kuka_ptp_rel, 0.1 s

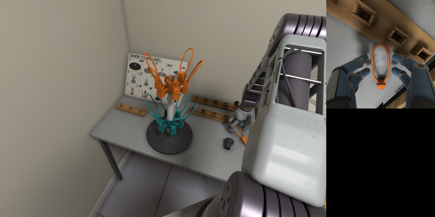R joints 46 64 88 -5 30 55, 653 -433 -13, -6 0 -100, -11 -99 0, 54, tips 18 -35 146, 18 35 146, -18 35 146, -18 -35 146. Torso joints 483. Base. Head -19 44. Camera 251 164 698, 68 -23 -69, -32 -95 0

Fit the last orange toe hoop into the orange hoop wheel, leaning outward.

PTP_REL {A1 -0.04, A2 0.21, A3 -0.18, A4 0.00, A5 -0.01, A6 0.04}
GRIP(54.0)
